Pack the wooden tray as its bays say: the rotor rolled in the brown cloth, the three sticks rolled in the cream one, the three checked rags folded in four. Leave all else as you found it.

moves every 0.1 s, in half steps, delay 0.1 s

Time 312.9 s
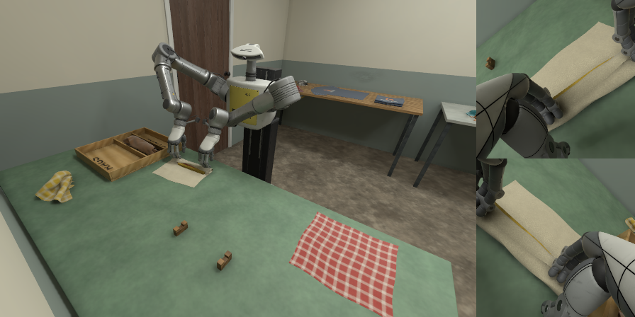C530 R429636506506599515464516408036t514525634i525577635m506577636r488577632e402523577 L467636486508599514549484586036t514475634i525423635m506423635r488423632e548543463

R496498489 L495498491
R494498488 L494498488
R494498488 L494498485
R493498487 L494498485
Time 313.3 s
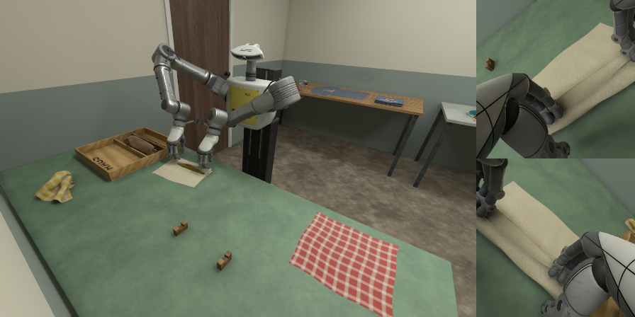C530 R428636503506599515464516408036t514525634i525577635m506577636r488577632e402524576 L466636484508599514549484586036t514475634i525423635m506423635r488423632e548543463

R493498487e500508490 L494498485
R494500488e500510490 L494498488
R494498488e499510492 L494498488
R494498488e499508494 L494498488
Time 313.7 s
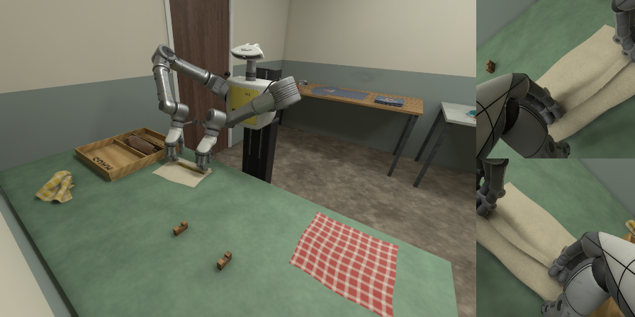C530 R426636500506599515464516408036t514525634i525577635m506577636r488577632e402525575 L464636480508599514549484586036t514475634i525423635m506423635r488423632e548543463

R494498488e498510493 L494498488
R494498488 L494498488
R494498488 L494498488
R494500488 L494498488
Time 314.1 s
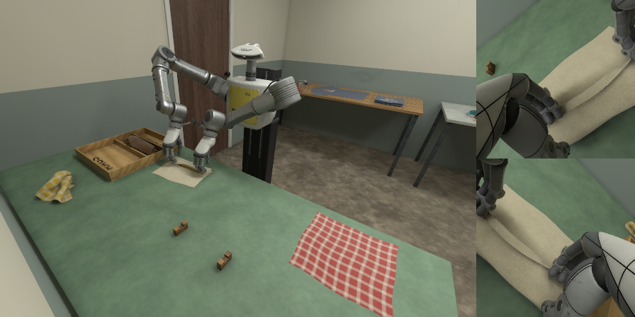C530 R425636497506599515464516408036t514525634i525577635m506577636r488577632e402527574 L463636477508599514549484586036t514475634i525423635m506423635r488423632e548543462

R494500488 L494498488
R494498488 L493498487
R494498488 L494498488
R496498492 L498498493
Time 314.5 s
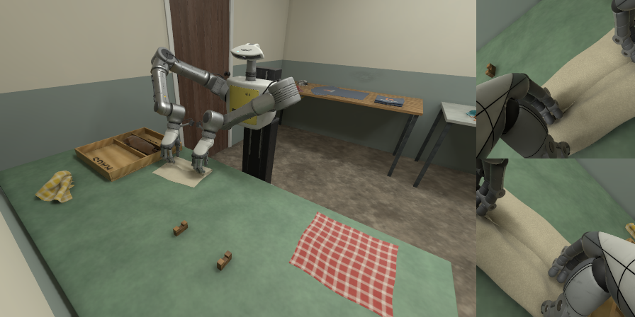C530 R423636494506599515464516408036t514525634i525577635m506577636r488577632e402528573 L461636474508599514549484586036t514475634i525423635m506423635r488423632e548544462

Le492496504
hold
L500498503
R500498500 L500498500
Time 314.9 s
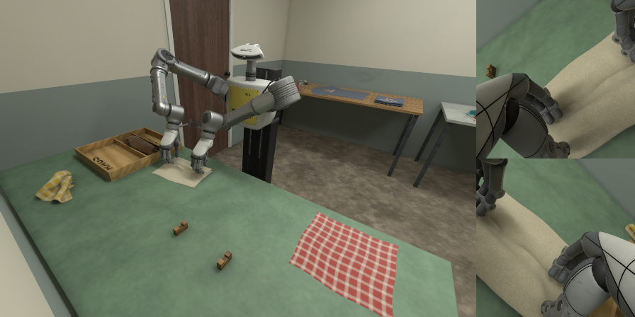C530 R423636493506599515464516408036t514525634i525577635m506577636r488577632e401529572 L461636473508599514549484586036t514475634i525423635m506423635r488423632e547543463

R490492487496500502500 L492492484496500502500
R481486473492502504500 L487486467491500505500
R475488463489502504500 L483488459488500506500
R473494459489502504500 L483494457491500505500
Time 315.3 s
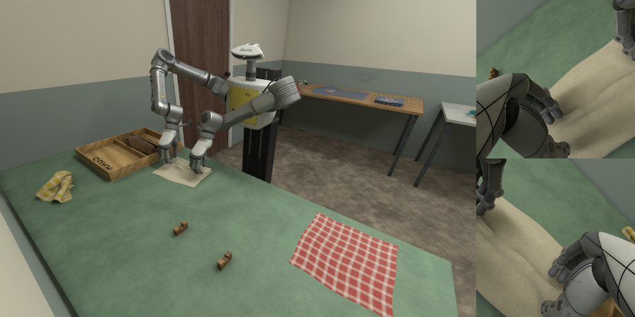C530 R421635490504599512463513408036t514525634i525577635m506577636r488577632e401530572 L459635469506599511549487586036t514475634i525423635m506423635r488423632e548543463

R471502455489502504500e506518479 L480502454492500504500
R472506451489500504500 L478506450492500504500
R477510454492500504500 L481510455491500505500
R480512464492500504500 L485512463491500505500
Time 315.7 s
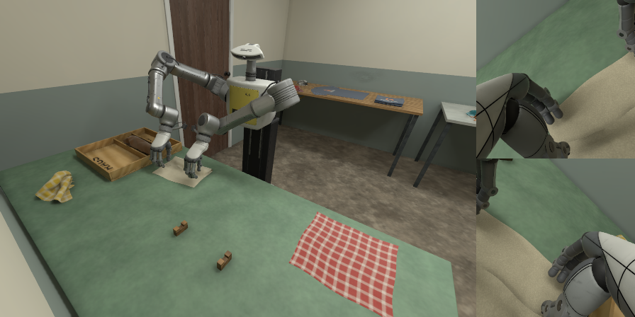C530 R414635479502600505462505407036t514525634i525577635m506577636r488577632e402533568 L455635459503600505550494587036t514475634i525423635m506423635r488423632e547546462

R489512479493500502500 L491514478494500505500e492518497
R496514492493500502500 L496512492
R500514500 L500512500
R502512501 L500512503
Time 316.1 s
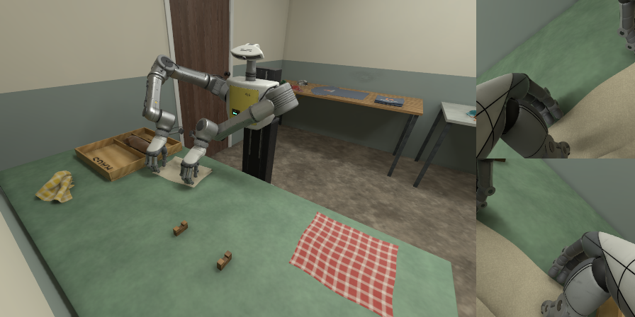C530 R411638473500600501462501407036t514525634i525577635m506577636r488577632e403537565 L452638453501600501550499587036t514475634i525423635m506423635r488423632e546549461

R500508503 L500508503
hold
hold
hold
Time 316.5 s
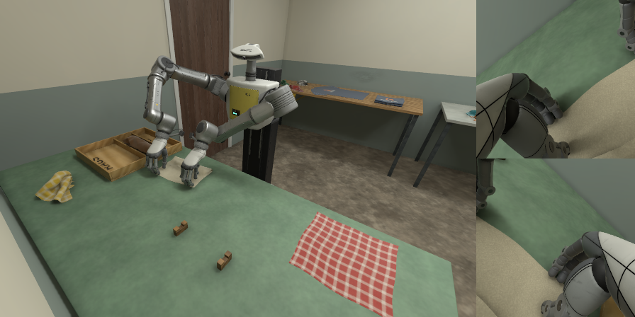C530 R411640473500600500462500407036t514525634i525577635m506577636r488577632e403538565 L452640453500600501550499587036t514475634i525423635m506423635r488423632e545551461

R503500502 L502500501
R502502501 L502502501497500500500
R502504501 L500502500
R500502503 L499502502
R500502503497500500500 L500502503499500502500
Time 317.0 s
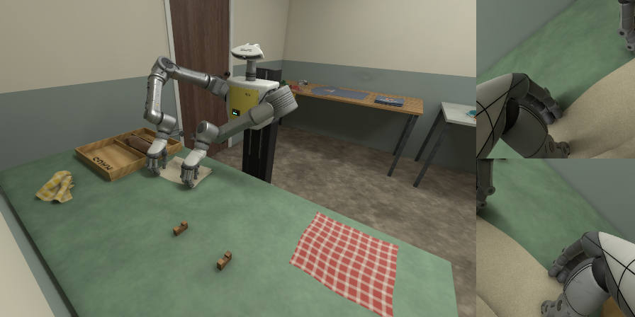C530 R411641473500600500462500407035t514525634i525577635m506576635r488577632e403538564 L452641453500600500550500587036t514475634i525423635m506423635r488423632e545551461

R500504503 L500504503
hold
hold
Rt500502500i500498500m500498500r500497500 Lt500498500i500502500m500501500r500503500
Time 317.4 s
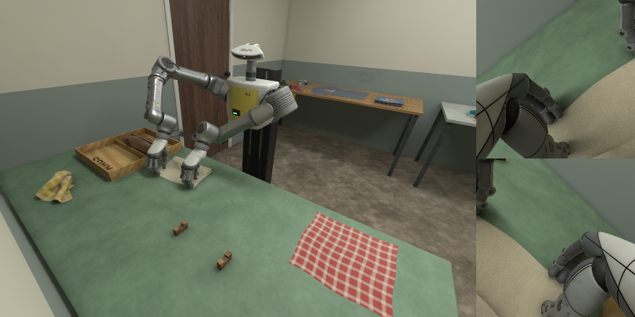C530 R411641473499600499462499407035t514525634i525577635m506576635r488577632e403538564 L452641453499600499550501587035t514475634i525423635m506423635r488423632e545552461

Rt501505500i500495500m500495500r500494500 Lt501495500i500505500m500505500r500506500
Ri500495500m500495500 Lr500506500
Rt501505500i500495500m500495500r500494500 Li500505500m500505500r500506500
Rt501504500i500495500m500495500r500494500 Lt501496500i500505500m500505500r500506500
